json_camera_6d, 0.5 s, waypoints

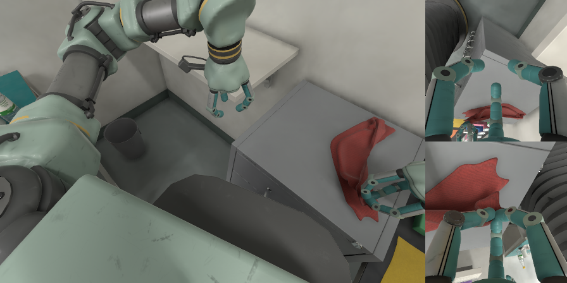R 366 131 432, -38 49 79, -85 15 -51, 0, tips 0 -10 143, 5 3 141, -6 4 142. L 39 -93 473, 11 46 88, -27 -84 48, 40, tips 0 28 147, 24 -14 147, -24 -14 146. Base. Camera 1341, 0 -56 -83
{"right": {"position": [0.366, 0.131, 0.432], "rotation": [0.368, 0.861, -0.353, -0.848, 0.154, -0.507], "gripper": 0.000, "thumb": [0.000, -0.010, 0.143], "index": [0.005, 0.003, 0.141], "middle": [-0.006, 0.004, 0.142]}, "left": {"position": [0.039, -0.093, 0.473], "rotation": [-0.956, 0.292, -0.036, -0.274, -0.836, 0.476], "gripper": 0.040, "thumb": [0.000, 0.028, 0.147], "index": [0.024, -0.014, 0.147], "middle": [-0.024, -0.014, 0.146]}, "base": [0.000, 0.000, 0.000]}

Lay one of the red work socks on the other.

{"right": {"position": [0.359, 0.124, 0.416], "rotation": [0.294, 0.921, -0.254, -0.739, 0.050, -0.672], "gripper": 0.021, "thumb": [0.000, 0.011, 0.129], "index": [-0.019, -0.011, 0.120], "middle": [0.019, -0.011, 0.120]}, "left": {"position": [0.040, -0.093, 0.473], "rotation": [-0.956, 0.292, -0.036, -0.274, -0.836, 0.475], "gripper": 0.040, "thumb": [0.000, 0.029, 0.146], "index": [0.024, -0.014, 0.146], "middle": [-0.024, -0.014, 0.146]}, "base": [0.000, 0.000, 0.000]}
